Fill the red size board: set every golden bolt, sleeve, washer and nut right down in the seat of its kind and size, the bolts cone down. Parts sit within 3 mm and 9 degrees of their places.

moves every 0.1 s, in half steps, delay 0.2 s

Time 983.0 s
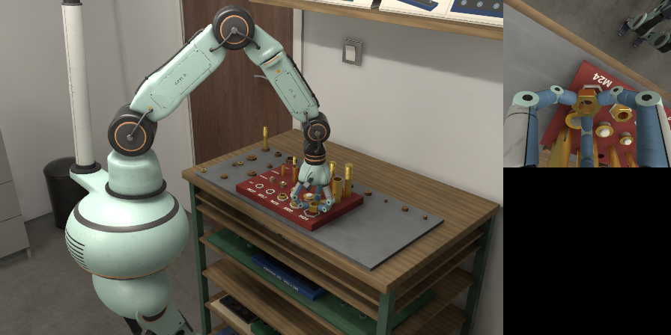C525 R539694593500600500434500576031t500476632i520511631m480511632e487562593

R500508500
hold
hold
hold
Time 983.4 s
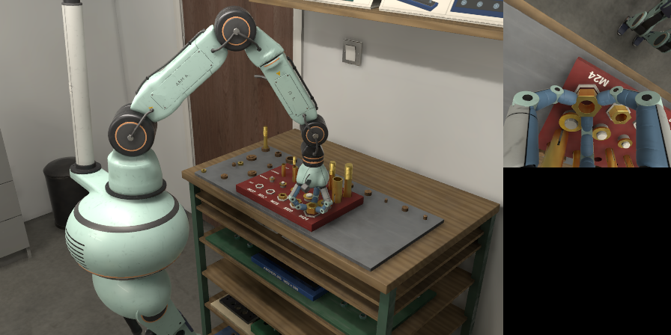C525 R538696594500600500435500576031t500476632i520511631m480511632e488563593

R500500500500498500500
R500504502500496500500
R500506502
R500506500
R500506500
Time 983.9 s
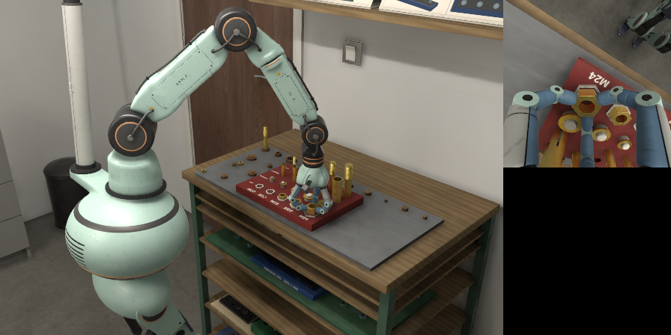C525 R538697594500600500433500574031t500476632i520511631m480511632e488563593

R500506500
R500504500
R500504500
R500504500
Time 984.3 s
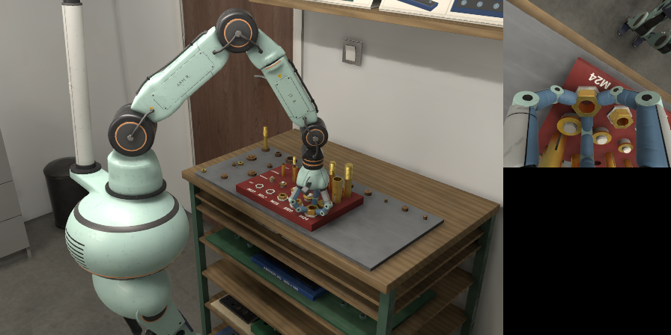C525 R538698594500600500433500575031t500476632i520511631m480511632e489564593

R500500500
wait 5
Ri491495496m509494495
Rt500503499i496498498m504497498
Rt500499500i500500501m500500501
Rt500498500i502501500m498501500
Rt500497500i502501500m498501500
hold
hold
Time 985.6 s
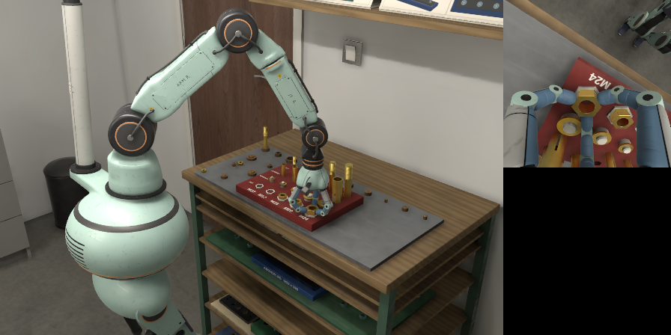C525 R538699594500600500433500575036t500473632i522513632m478512632e489564593

hold
Rm499501500
Ri501501500m498501500
Rt500500501i501501501
R500496500
R500488500t500502501i500500501m501500501
R498476502t500506500i496498500m504498500
R496464506
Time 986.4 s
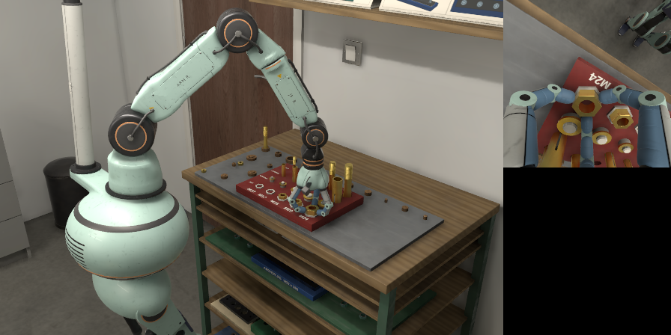C525 R538697594500600500433500575039t500472633i524514633m476513632e488564593

R487458521500502500500t500501499i498499499m502499499
R475462544500508500500t500502498i495497497m505497497
R463472567500514500500t500499500i498499499m502499499
R454486583500518502500t500503498i494497497m506497497
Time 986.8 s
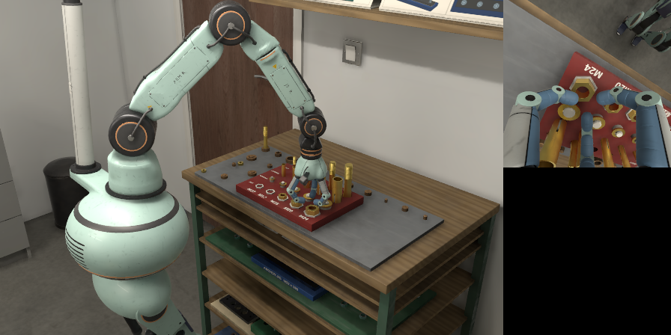C525 R536689599500600500435500576030t500477632i520512632m480511632e482558595

R450494590502520502500t500498502i502501502m498501502
R450498594502520500500t500502500i498498500m503499500
R448500594502522500500t500499501i502501502m498501502
R448500592502524502500t500501500i501501501
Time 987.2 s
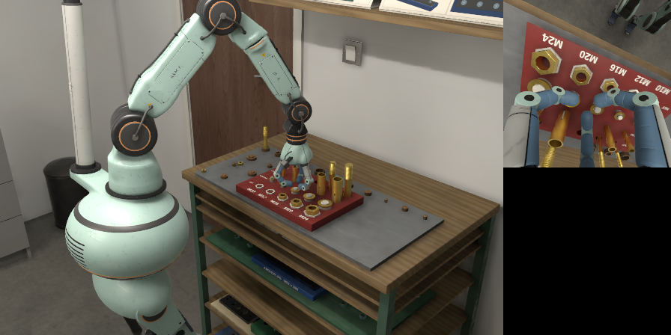C525 R525687618500600500447500585026t500477632i518510631m482510631e476554605

R446500594502524502500
R447500596500524500500t500500501
R446500594500526500500
R448500594502526502500
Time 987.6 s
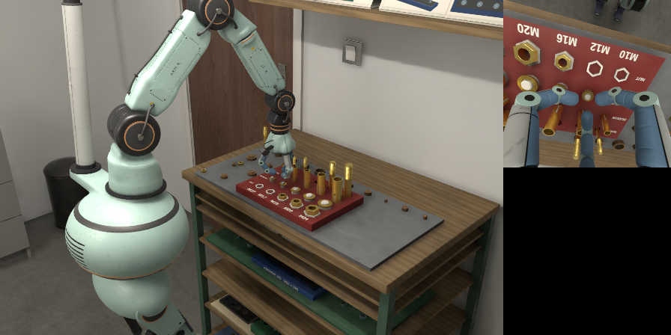C525 R514687638500600500463501593027t500478632i518511632m482511632e470553615

R450500592502526502500
R446500594502526502500
R446500594502524502500
R447500596502524500500
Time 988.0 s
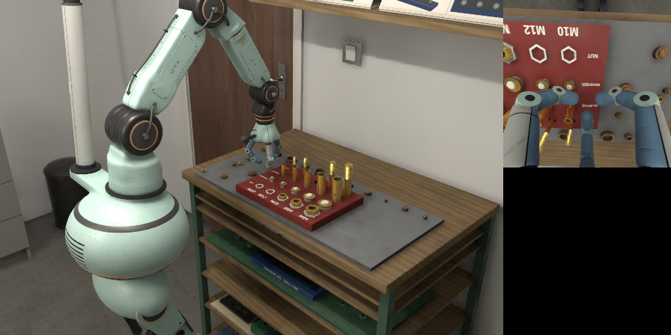C525 R503687658500600499482501598027t500478633i518511632m482511632e464555624

R448504592502524500500
R448508592502522502500
R452520588502520502500
R454534583502520500500
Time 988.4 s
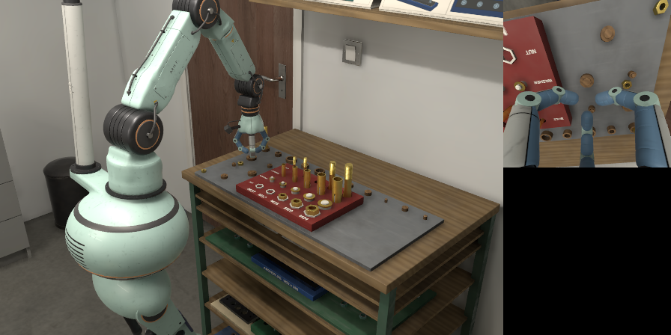C525 R492688679500600500499500600027t500478633i518511632m482511632e459558634

R462546565502516500500
R477550542502508502500
R489546521502504502500
R497532508
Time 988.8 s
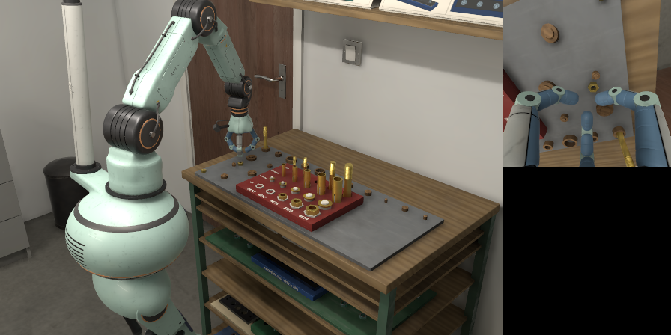C525 R484697693500600500510500599027t500478633i518511632m482511632e457567645

R498520502
R500512500
hold
hold
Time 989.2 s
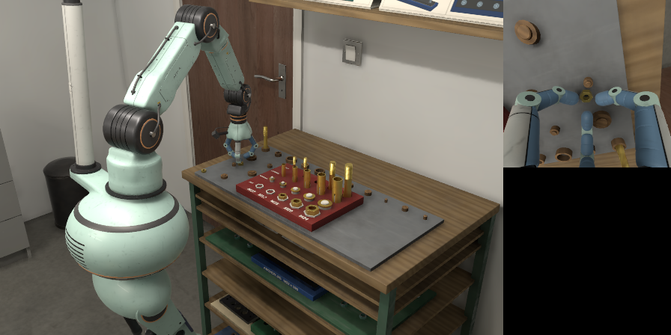C525 R483702694500600500511500599027t500478633i518511632m482511632e458570648

R500502500
R500508498500502500500
R500512498500504500500
R500514498500504500500
R500514500t500506500i496497501m504498501
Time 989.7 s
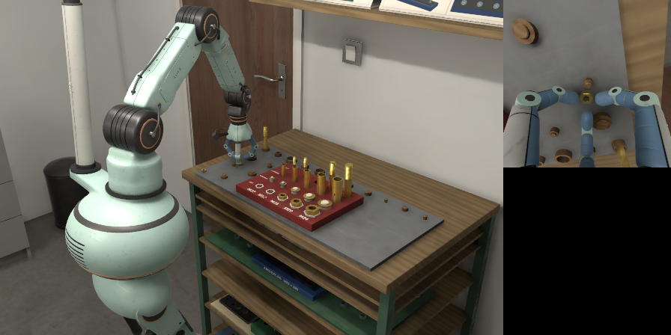C525 R483703694500600501512500599027t500478633i518511632m482511632e459571648

R500510500500502500500
R500504500i496497500m504498500
R500502500t500504500i495497500m505497500
Rt500504500i495497500m505497500
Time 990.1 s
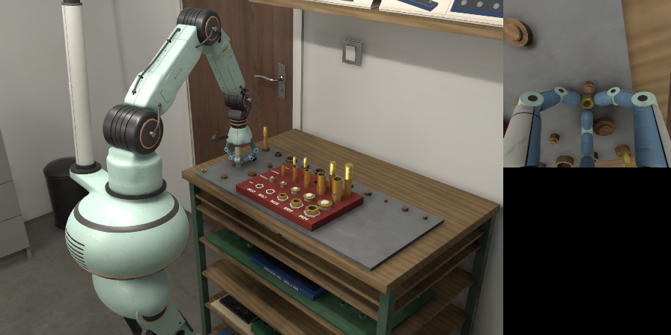C525 R483706694500600500514500599020t500483633i516509633m484509633e459572649

Rt500501500i498499500m502499500
Rt500501498i497499497m502499497
Rt500503497i494497495m505497495
hold
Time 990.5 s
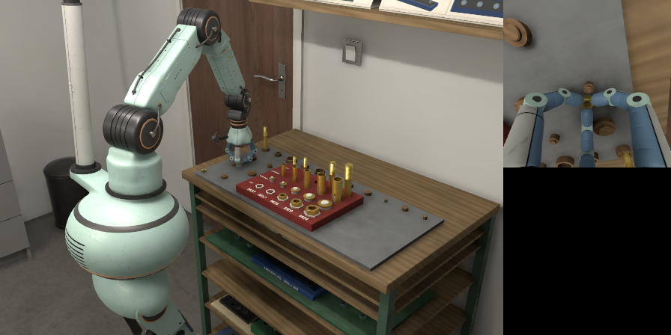C525 R483706694500600501514499599015t500484633i513508634m486508633e459572649

Ri495497497
R500494500t500502499i497498498m504498498
R500488498
R503476490i496498497
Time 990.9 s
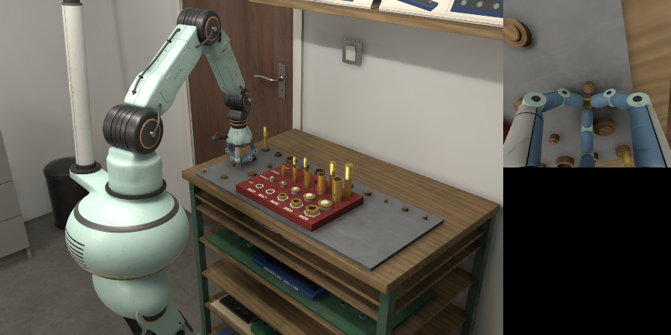C525 R483706694500600500514500599014t500485632i512507632m487507632e459572649

R509466479500502500500t500502498
R517466457500504500500
R525472434500506500500
R534478417500506500500
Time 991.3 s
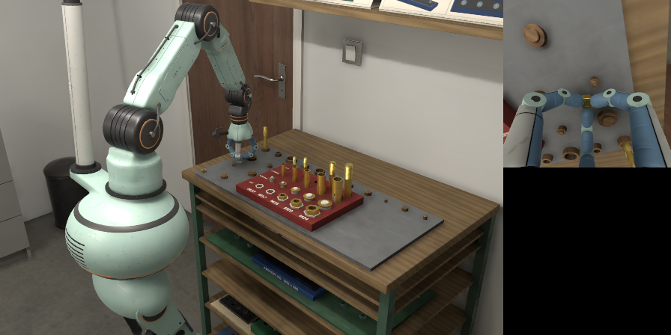C525 R485699689500600501516499599013t500485632i512507632m487507632e459567644

R536486409498508500500
R536492407498508500500m504498498
R536494409498508500500
R538492407498508500500
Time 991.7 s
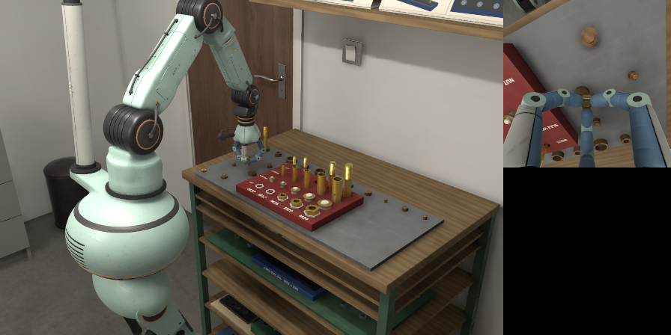C525 R492696670500600501521499598013t500485632i512507632m487507632e463560634

R538492407498508500500
R538494407500508498500
R536494409500508498500i496497497
R534494411498508500500
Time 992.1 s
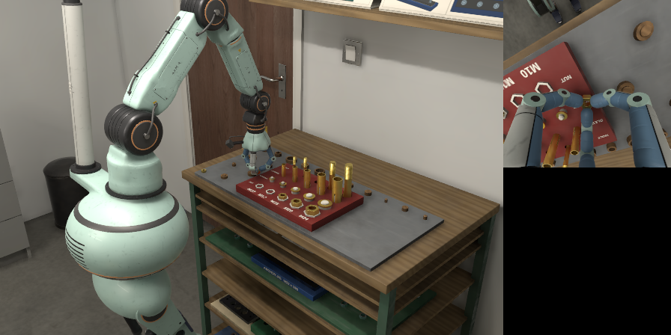C525 R500694650500600501527499596013t500485632i512507632m487507632e467556623

R534494415498508500500
R527500430
R520506446498502500500
R512512469
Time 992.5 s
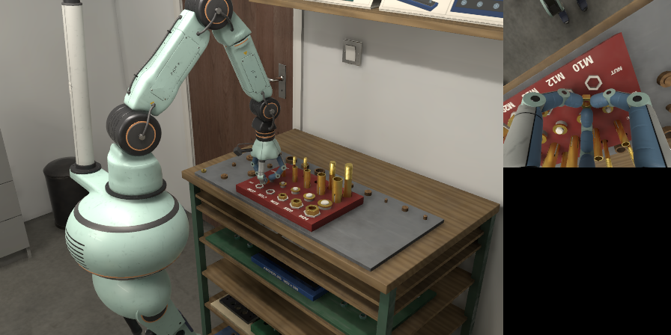C525 R507694632500600501532499595013t500484632i512507632m487507632e471554613

R505516486
R502512496
R502506500
R500504500
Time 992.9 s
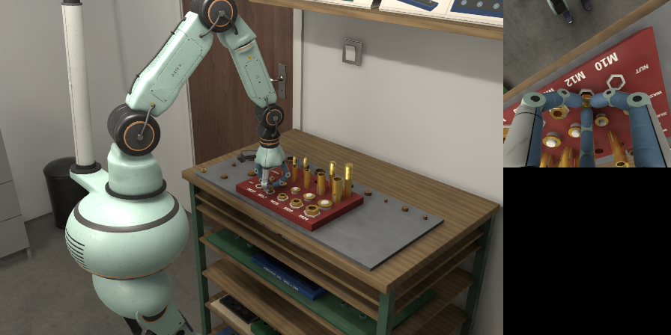C525 R509696628500600501532500595013t500484632i512507632m487507632e474555612

hold
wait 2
Ri497497498m504497497
R500502500
R498504500
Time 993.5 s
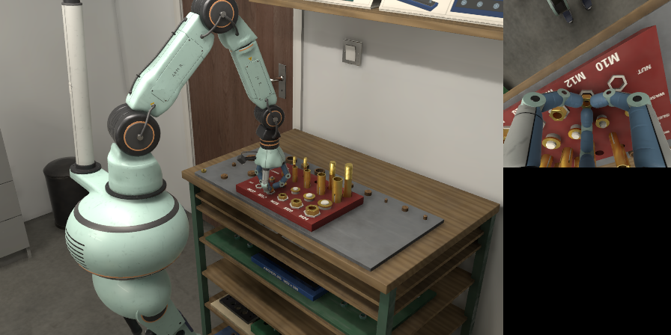C525 R509697628500600500532500595013t500484632i512507632m487507632e474556612

R498506500
R500506500
R502506502
R500506500
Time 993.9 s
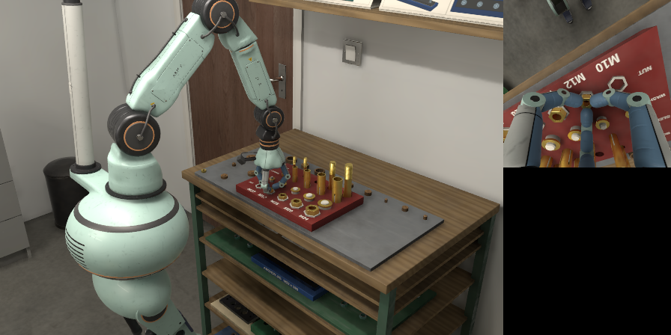C525 R508698628500600500532500595013t500484632i513506632m487507632e475556613

R500504500
R500504500
hold
R500500500
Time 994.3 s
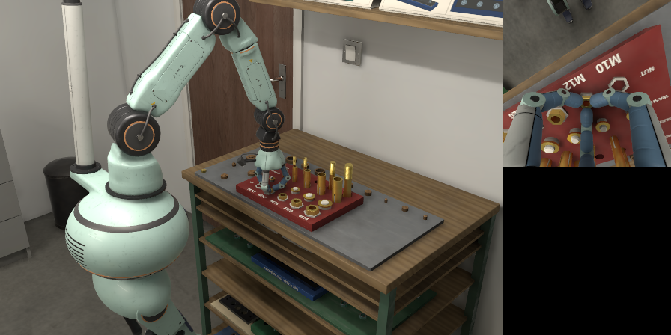C525 R508699628500600500532500595014t500484632i513506632m487507632e475557613

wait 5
Rt500502499i498498499m503498498
Rt500501500i499500500m501499500
Rt500499500i501501500m499501500
Rt500497500i503502500m497502500
hold
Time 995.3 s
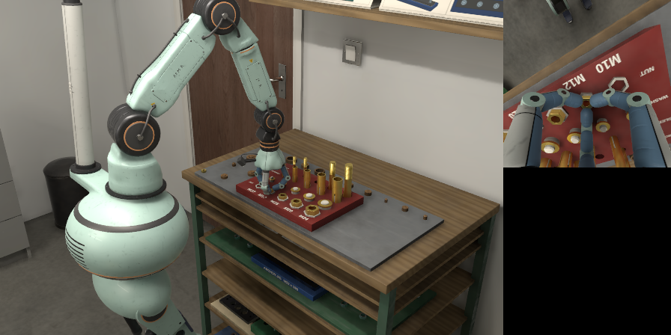C525 R508699628500600500532500595014t500484632i513506632m487507632e475557613

Ri503502500
Rm498501500
Rt500500501
R500498500i501501501
R500492500m500501501
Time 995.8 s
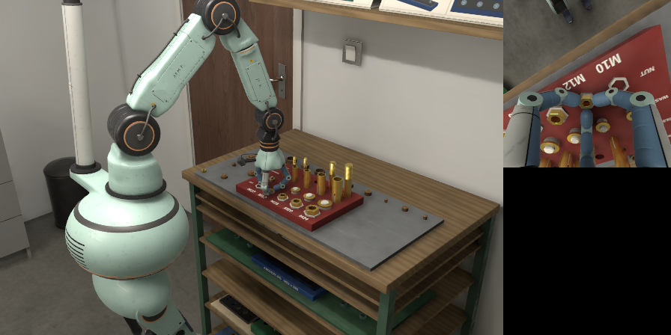C525 R508699628500600500532500595021t500481632i516508632m484509632e475557613

R496486502t500498500i502502501m498502501
R485480513500502500500
R470480528500506500500
R449486546500510500500
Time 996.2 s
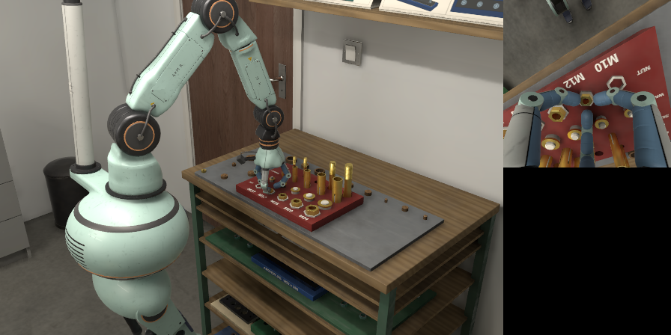C525 R507696629500600500533500595024t500480633i517510633m482510633e473555613

R434494561500514500500
R425498569500518500500
R421500572502520500500
R419500572502522502500
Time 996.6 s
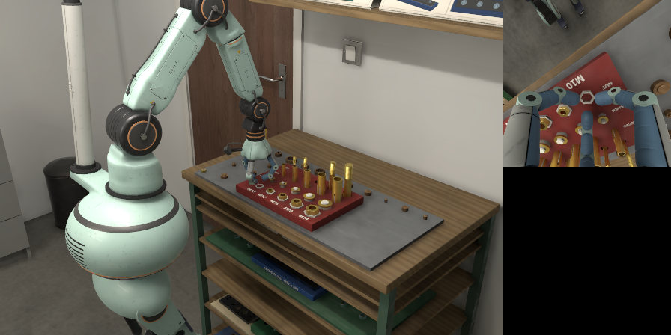C525 R494694641501600500542500591026t500479633i518510633m482511633e465552619

R421500572502522502500
R419500574500522502500
R419500574500522502500
R419500574502522502500
